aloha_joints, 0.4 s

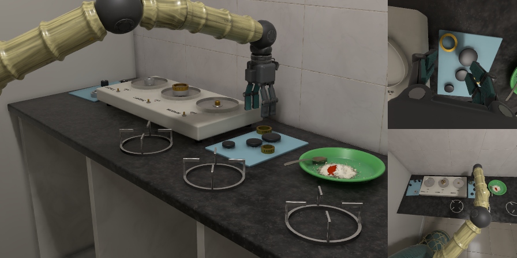R joints 129 43 18 59 -42 -73 8, 850 -674 101, 0 0 -100, -31 -95 0, 74. Torso joints 535. Base. Camera -443 -1576 597, 69 64 -34, 67 -74 -2
[2.244, 0.752, 0.307, 1.025, -0.734, -1.280, 0.145, 0.66, 0.535, 0.000, 0.000, 0.000]

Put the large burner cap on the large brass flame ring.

[2.191, 0.800, 0.373, 0.980, -0.787, -1.291, -0.187, 0.66, 0.536, 0.000, 0.000, 0.000]
